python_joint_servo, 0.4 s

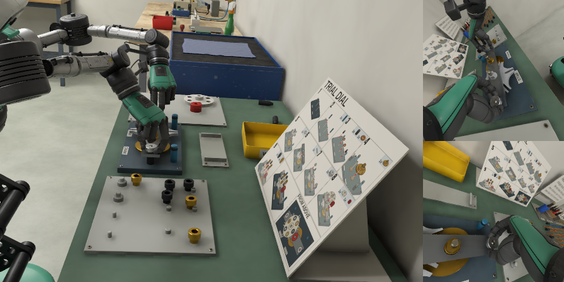R joints 134 31 -108 110 76 -89 108, 547 -82 55, 1 2 -100, 86 -51 0, 20, tips 9 29 124, 24 62 125, 6 66 125, -10 40 58, -21 40 53. L joints 125 57 -102 95 126 -65 -47, 550 172 56, 0 0 -100, -20 98 0, 21, tips 21 -28 124, 23 -65 125, 6 -64 124, -10 -41 58, -21 -40 53. Torso joints 135. Base. Camera 575 -1062 505, 11 91 -40, 99 -9 9
right.servo_j([2.345, 0.540, -1.889, 1.914, 1.330, -1.555, 1.881])
right.gripper.move(0.020)
right.move_thumb(0.009, 0.029, 0.124)
right.move_index(0.024, 0.062, 0.125)
right.move_middle(0.006, 0.066, 0.125)
right.move_ring(-0.010, 0.040, 0.058)
right.move_little(-0.021, 0.040, 0.053)
left.servo_j([2.173, 0.997, -1.784, 1.660, 2.198, -1.141, -0.816])
left.gripper.move(0.021)
left.move_thumb(0.021, -0.028, 0.124)
left.move_index(0.023, -0.065, 0.125)
left.move_middle(0.006, -0.064, 0.124)
left.move_ring(-0.010, -0.041, 0.058)
left.move_little(-0.021, -0.040, 0.053)
torso.move(0.135)
base.move(0.000, 0.000, 0.000)

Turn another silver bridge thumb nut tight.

right.servo_j([2.341, 0.429, -1.898, 1.795, 1.431, -1.709, 2.122])
right.gripper.move(0.004)
right.move_thumb(0.019, 0.060, 0.111)
right.move_index(0.021, 0.047, 0.119)
right.move_middle(0.005, 0.051, 0.119)
right.move_ring(-0.010, 0.041, 0.057)
right.move_little(-0.021, 0.040, 0.052)
left.servo_j([2.126, 0.904, -1.746, 1.509, 2.315, -1.325, -1.145])
left.gripper.move(0.003)
left.move_thumb(0.019, -0.055, 0.114)
left.move_index(0.022, -0.050, 0.120)
left.move_middle(0.005, -0.053, 0.120)
left.move_ring(-0.011, -0.042, 0.056)
left.move_little(-0.021, -0.041, 0.051)
